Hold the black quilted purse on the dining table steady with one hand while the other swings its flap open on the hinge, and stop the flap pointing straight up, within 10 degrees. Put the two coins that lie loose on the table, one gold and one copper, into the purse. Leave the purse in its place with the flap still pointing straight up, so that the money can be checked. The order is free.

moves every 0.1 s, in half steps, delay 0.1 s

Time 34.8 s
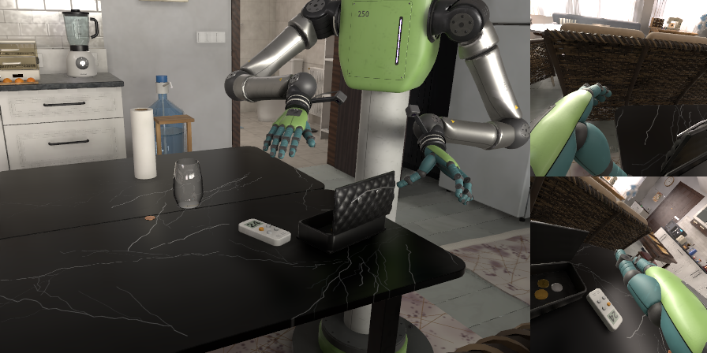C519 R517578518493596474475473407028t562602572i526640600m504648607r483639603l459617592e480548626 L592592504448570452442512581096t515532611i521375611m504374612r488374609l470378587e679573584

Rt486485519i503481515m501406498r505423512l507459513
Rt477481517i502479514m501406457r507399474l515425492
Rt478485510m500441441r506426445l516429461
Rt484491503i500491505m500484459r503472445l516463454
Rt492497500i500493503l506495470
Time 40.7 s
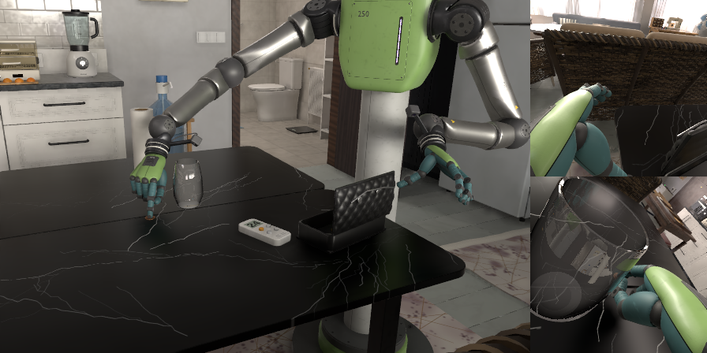C519 R429615535498599489484489402000t533578594i529611621m505540564r490537559l478538555e471539630 L592592504448570452442512581096t515532611i521375611m504374612r488374609l470378587e679573584

R501502544500512500500i500499500
R501504546500512498500
R503504546502512498500i500498500
R502502542502512500500i500497501
R501502536502510500500i500496502
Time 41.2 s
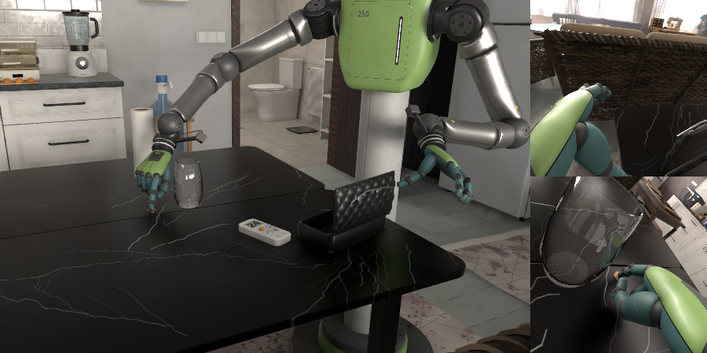C519 R429615547498599490473490404000t533578594i529612620m505540564r490537559l478538555e466535645 L592592504448570452442512581096t515532611i521375611m504374612r488374609l470378587e679573584

R501502522
R501502508500502500500i499496502
hold
R498502500502500500500
hold
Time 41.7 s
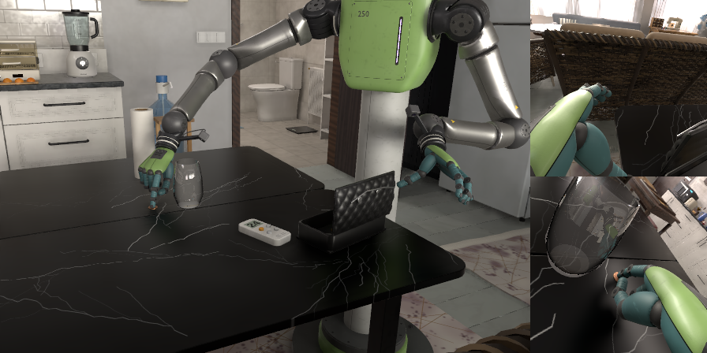C519 R429615551497599489469489405000t533578594i529611621m505540564r490537559l478538555e465534651 L592592504448570452442512581096t515532611i521375611m504374612r488374609l470378587e679573584

R500500500500500500500
R500486498
R497468496502500500500
R488444488502502500500i500499500
R479428479500504500500i500501499
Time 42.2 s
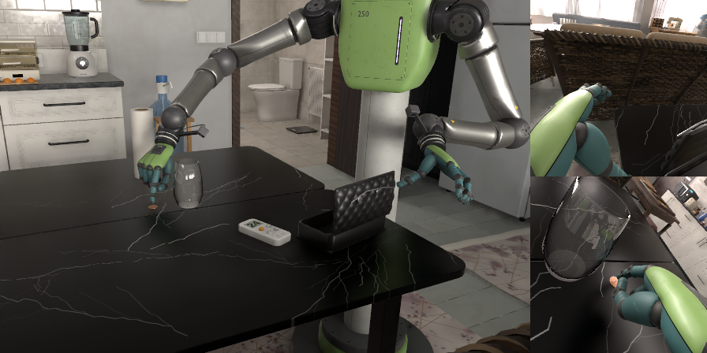C519 R429611551497599490469490405000t533578594i528608622m505540564r490537559l478538555e464532652 L592592504448570452442512581096t515532611i521375611m504374612r488374609l470378587e679573584

R471420472498506500500i500502499
R467422471496506501500
R472432474
R479448479498504502500
R488468486
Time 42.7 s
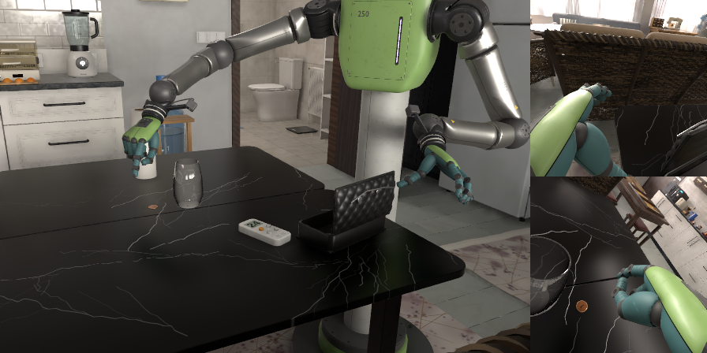C519 R421591544496599488465487407000t533578594i528610621m505540564r490537559l478538555e462526649 L592592504448570452442512581096t515532611i521375611m504374612r488374609l470378587e679573584

hold
hold
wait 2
Rt500500501
Rt500491511i498500501m500500501r500501500
Rt496467527i493498502m501501504r500501501
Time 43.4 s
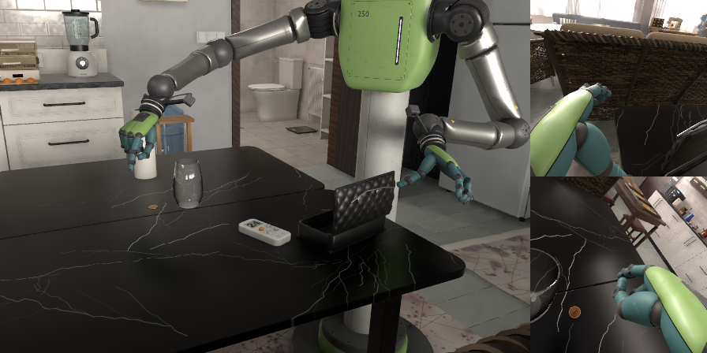C519 R420588543495599488464487408000t533577595i528610621m505540564r490537559l478538555e461525648 L592592504448570452442512581096t515532611i521375611m504374612r488374609l470378587e679573584

Rt490438531i490496502m501501506l501500501
Rt486425519i490496502m501502508r500501504l501501503
Rt486442504i493497500
Rt491465495m500502505l500500502
Rt495485496r500500502l500500501
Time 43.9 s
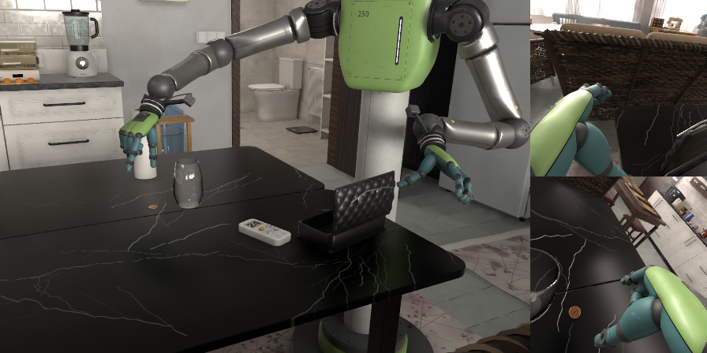C519 R421588543495599488464487408061t518497626i516604624m506542572r490539563l479538557e461525648 L592592504448570452442512581096t515532611i521375611m504374612r488374609l470378587e679573584

Rr500500502l500500501
Rr500501501
Rt500509501i500498500r500502502l500501502
R502506498502500500500t500515501i500492500
R505510495504498497500t500515499i500490500
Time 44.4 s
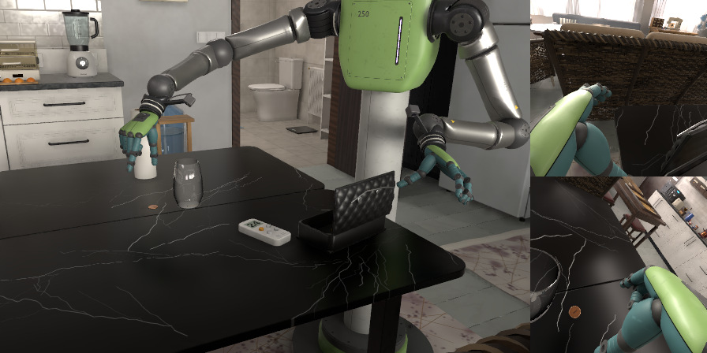C519 R420588543495599488464487408063t515493624i515598626m506543575r491540565l478539559e461525648 L592592504448570452442512581096t515532611i521375611m504374612r488374609l470378587e679573584

R509514493t500512493
R511516492504498499500t500513486i500492491
R513522492506498499500t500511485i500489484e502500484
R513522490506498497500t501511489i501489483
R514524488506498497500t500505495i501491490
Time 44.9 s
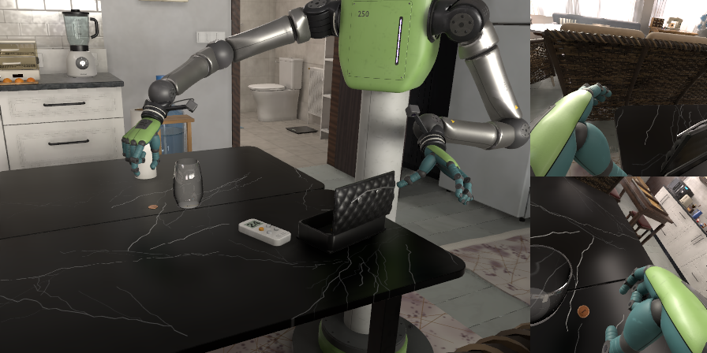C519 R423593541497600492466491406032t516515610i515580614m506543575r491540566l478539560e462526644 L592592504448570452442512581096t515532611i521375611m504374612r488374609l470378587e679573584

R516528487506496497500i501497496
R516530487506496499500t500503499i500497499
R516530487506498499500t500502499m500500499
R516532487506498497500t501504499i501496499m500500497r500500498l501500498
R513532490506498497500t500499500i500499500m500501500r499500500l501500500
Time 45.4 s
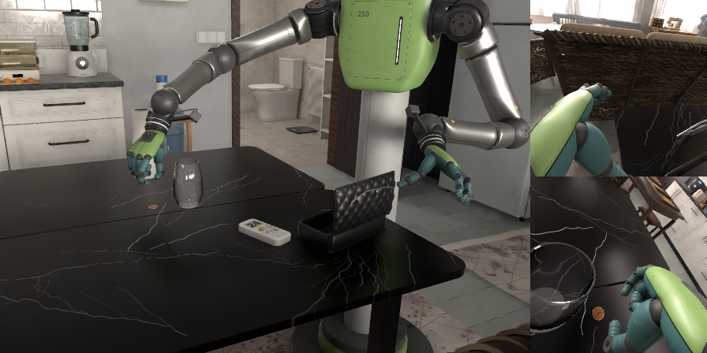C519 R428601537499600497468497405023t516521606i516574607m506543574r491540566l478539560e464528638 L592592504448570452442512581096t515532611i521375611m504374612r488374609l470378587e679573584

R509530495t500501500i500498500m500500499r500500499l500500499
R506526497502500500500m500500502r500500501l500500501
R502524498t501500500m500500501
R500520498t501503499i501496499m500500498r500500498l500500498
R500518500t501500500i500500501m500500501r499500500l501500500
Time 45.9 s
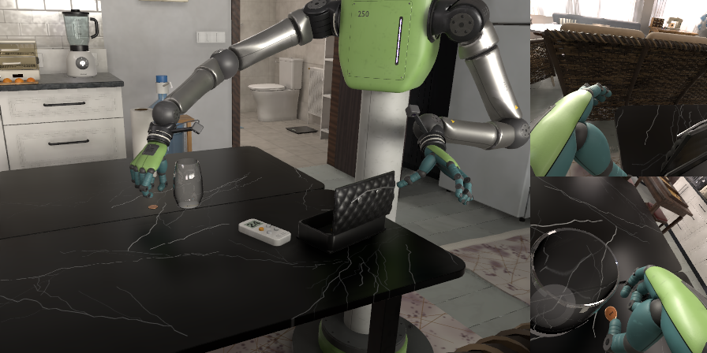C519 R429608536500600500469500405021t517522606i517572607m506544574r490540566l479539560e467532633 L592592504448570452442512581096t515532611i521375611m504374612r488374609l470378587e679573584

R500514500m500500501r500500501l500500501
R500508500t500499501l500500501
Ri500501500
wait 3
R498504500
R498510500
